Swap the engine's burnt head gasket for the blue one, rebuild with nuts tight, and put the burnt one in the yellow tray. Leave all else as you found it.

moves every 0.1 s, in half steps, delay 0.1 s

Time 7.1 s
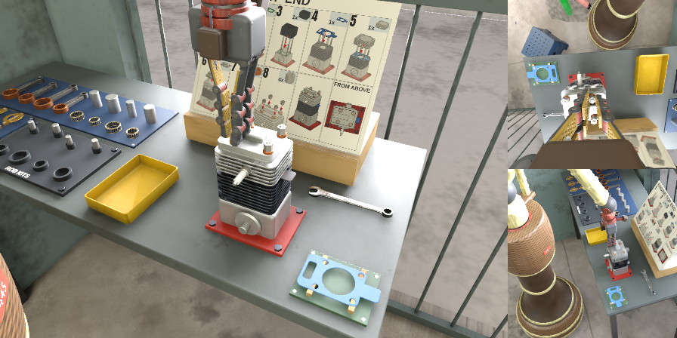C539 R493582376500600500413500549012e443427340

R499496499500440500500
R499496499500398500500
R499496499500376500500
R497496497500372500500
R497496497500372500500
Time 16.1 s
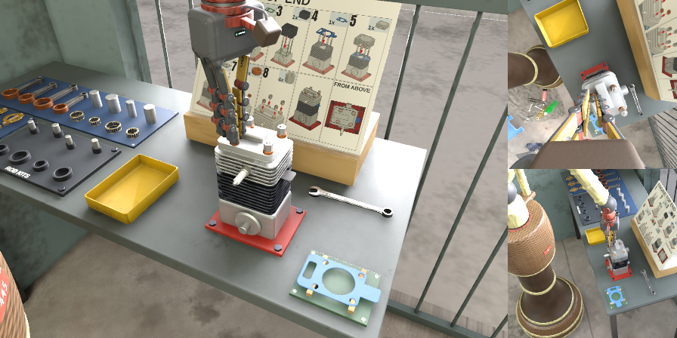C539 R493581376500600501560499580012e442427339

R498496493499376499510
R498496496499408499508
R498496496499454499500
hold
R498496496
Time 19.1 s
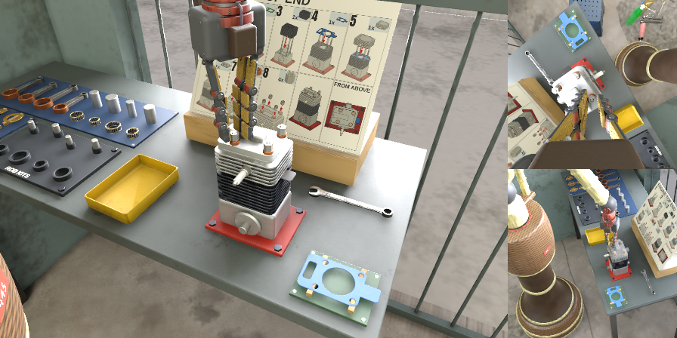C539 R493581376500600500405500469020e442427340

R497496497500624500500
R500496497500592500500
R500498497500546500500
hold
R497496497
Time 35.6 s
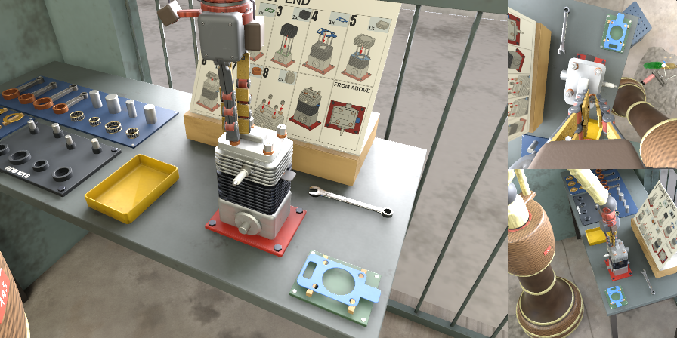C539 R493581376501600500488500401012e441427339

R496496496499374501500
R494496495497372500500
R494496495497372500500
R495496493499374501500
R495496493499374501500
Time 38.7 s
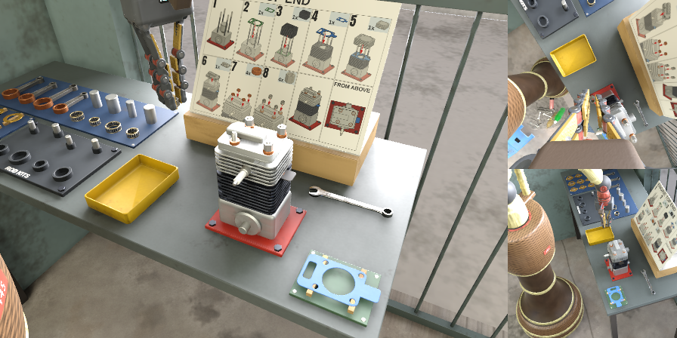C539 R466576394501600499585499552012e426422347

R490612505503606500500
R497612497503596500500
R498598496503584500500
R498576496501562499500
R498562493501538499500
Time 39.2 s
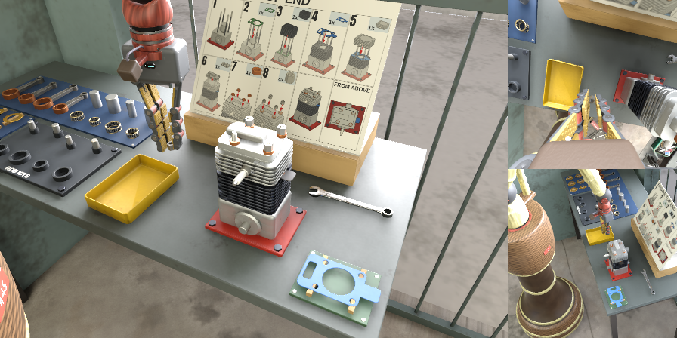C539 R463602396500600499595500470012e433438360

R498566496501518499500
R498580496
R500586497
R500576497
R500554497
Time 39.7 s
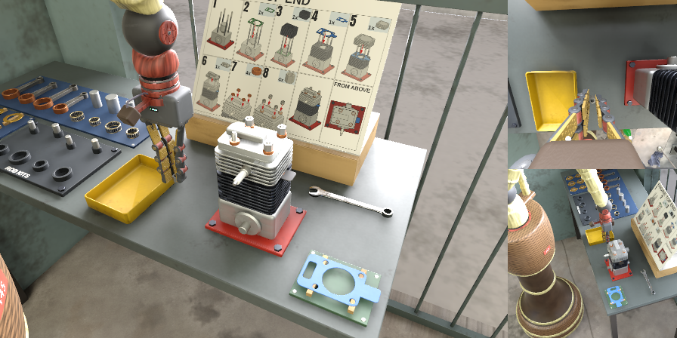C539 R462621396500600499588500453012e439454367

R498534496
R500514497
hold
hold
hold
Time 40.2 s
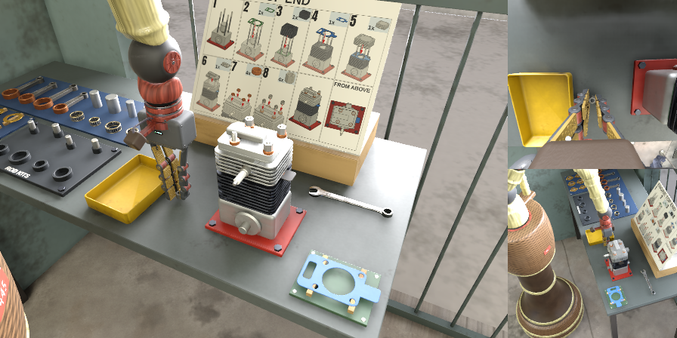C539 R463630396500600500588500453012e441461370

hold
R499500499
R499504499
R499506499
R499506499
R498506496
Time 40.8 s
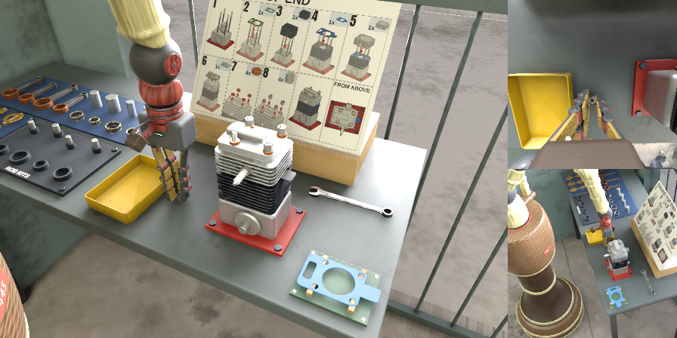C539 R463631396500600499588500453012e441462370

R498506496
R499496499
hold
R500496497
hold
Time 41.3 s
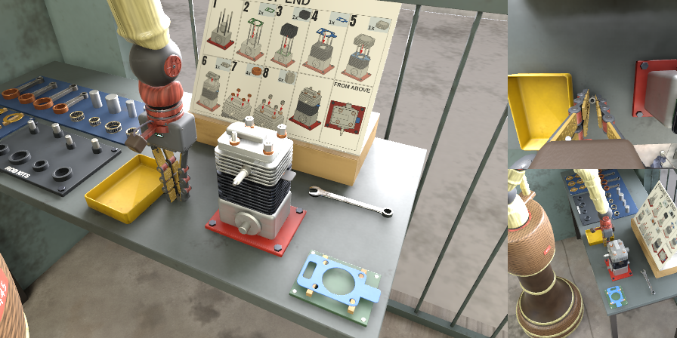C539 R463632396500600499588500453012e441463370

hold
hold
R499496499501500499512
hold
hold
hold
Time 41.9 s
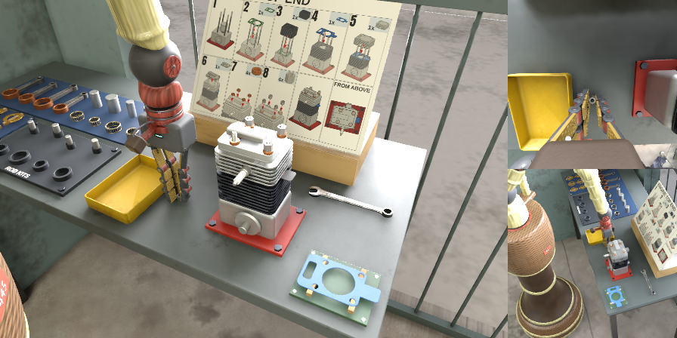C539 R463632396501600500588499453012e441463370

hold
hold
hold
hold
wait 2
R497478497
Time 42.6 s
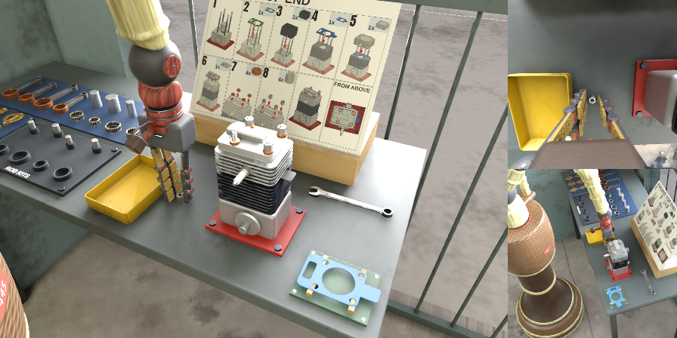C539 R463632396501600500588499453024e441463370

R497456497
R499424499
R500406497
R500400497
R500412497499504501500
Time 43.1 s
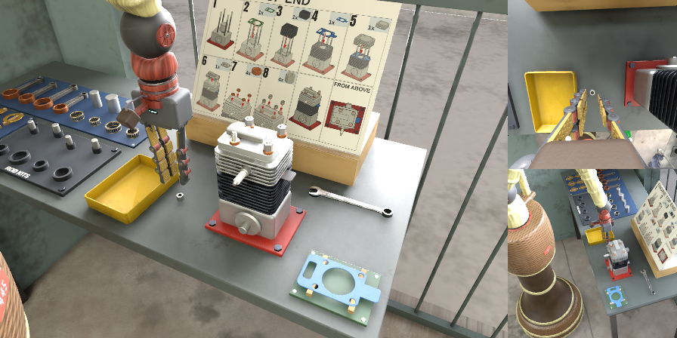C539 R462617396501600500588499453024e438452366

R499428499499518501500
R500438500499536501500
R499428499499564501500
R500410500500588500500
R500394497501606501500
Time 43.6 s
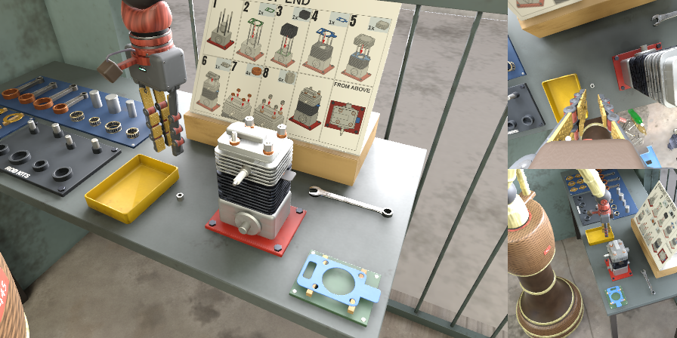C539 R463599396500600500569500428024e433438359

R501392496501612501500
R514402494500614500500
R529418489499616501500
R553442484499616501500
R574462476500616503500
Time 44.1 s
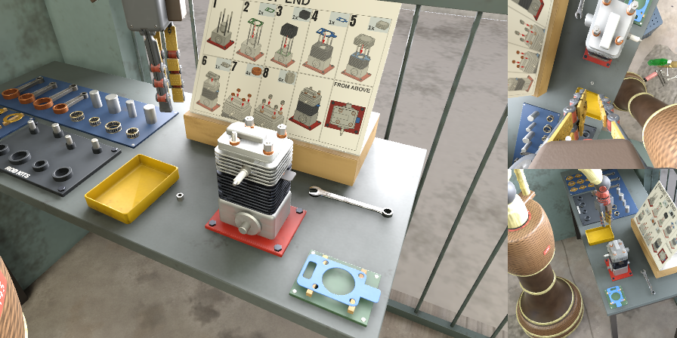C539 R466576395501600500479500402024e425422348

R591482469500616500500
R600492465500616500500
R602496463500614500500
R603496465501614499500
R600498465499612499500
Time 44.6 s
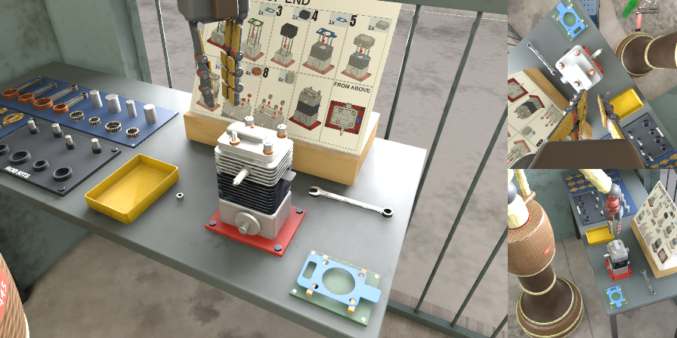C539 R490572387499600500407499464024e436423343

R596498466499608499500
R581498471499590499500
R563502476500568497500
R536512484500542497500
R517518491500522497500
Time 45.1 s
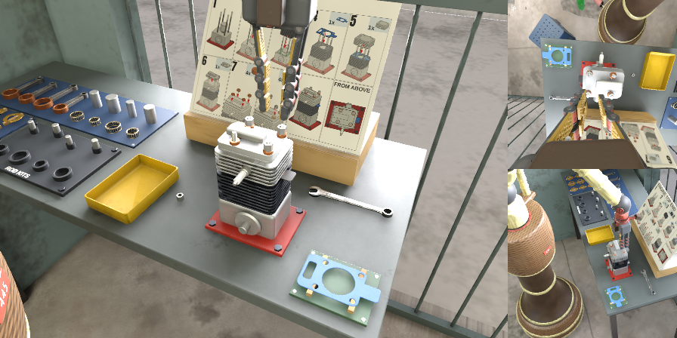C539 R511573381499600500408499540024e447429340

R503514497
hold
hold
hold
hold
hold
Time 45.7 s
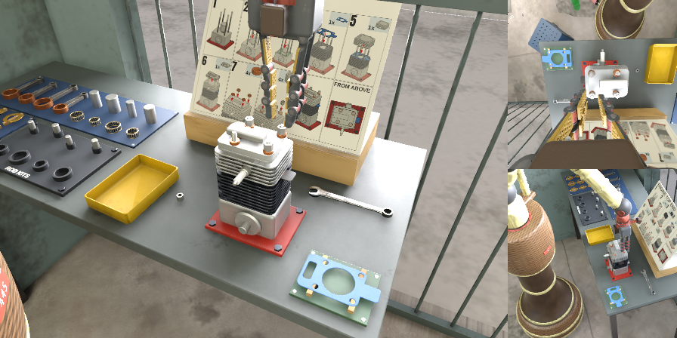C539 R512576380500600500411500545024e449431340

hold
R500508497500506500496
R500518497500510500500
R500524497
R499520499
R497512497
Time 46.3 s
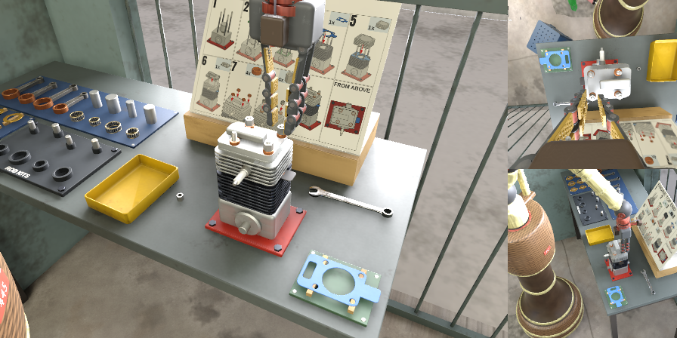C539 R513580380500600500413500549020e451433341

hold
hold
hold
hold
hold
hold
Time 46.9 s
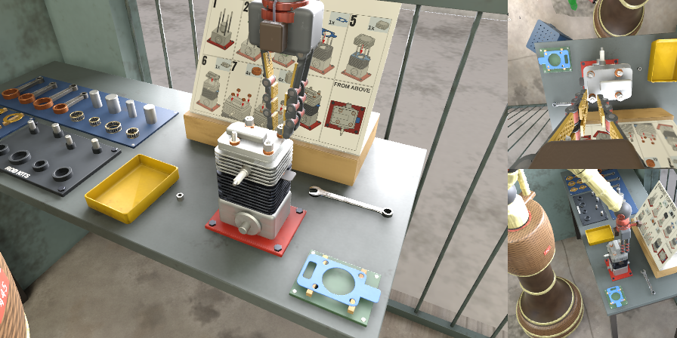C539 R512581380500600500413500549020e452434342

R500496497500500500488
hold
hold
hold
hold
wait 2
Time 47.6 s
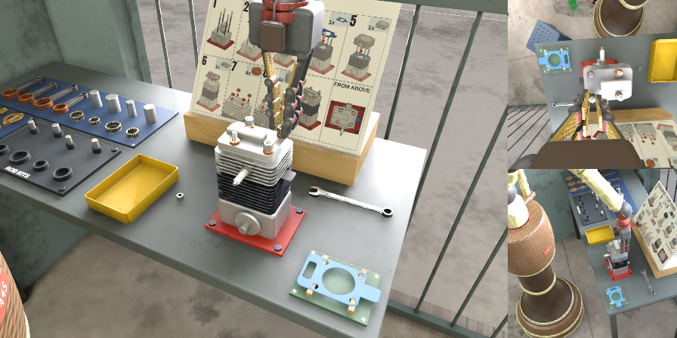C539 R512581380500600500413500549013e452434342

hold
hold
hold
R500496497500474500500
R500496497500428500500
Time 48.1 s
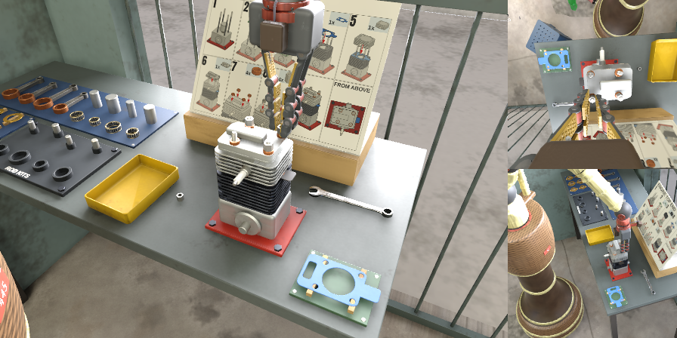C539 R512581380500600500413500548012e452434342

R500496497500388500500
R500496497500372500500
R497496497500370500500
R497496497500372500500
R497496497500372500500
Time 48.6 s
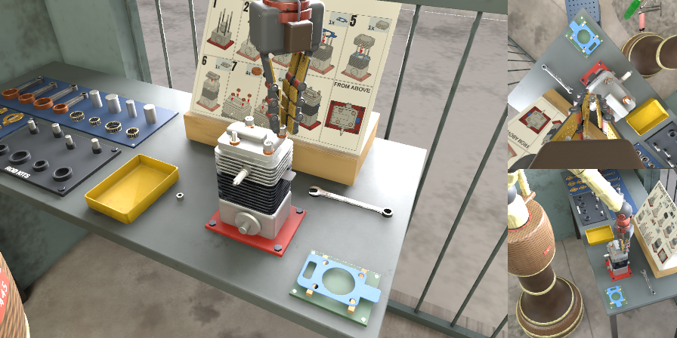C539 R512581380500600500410500455012e452434342

R497496497500372500500
R497496497500370500500
R497496497500370500500
R497496497500372500500
R497496497500372500500
